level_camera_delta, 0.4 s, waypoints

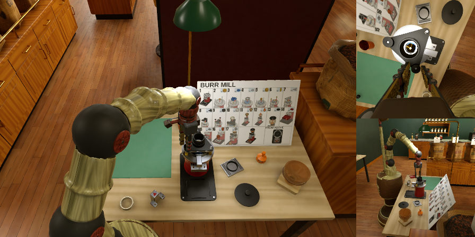R 27 847 604, -1 100 -1, 32 0 -95, 33. Base. Camera 1084, -1 75 67, 100 1 0

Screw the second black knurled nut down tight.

R499500500501406501500
